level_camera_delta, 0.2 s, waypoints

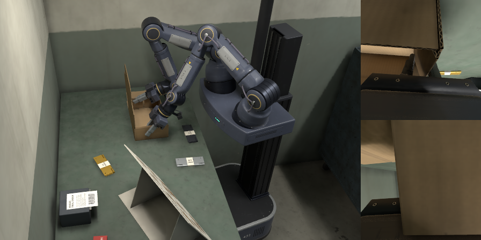R -178 1250 1689, -88 43 -17, 19 0 -98, 2. L -104 1265 1470, -57 81 -12, 20 0 -98, 28. Base. Camera 1307, 3 63 78, 100 -4 0

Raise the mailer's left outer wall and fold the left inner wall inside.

R499500498499499504498 L501517496499501499505
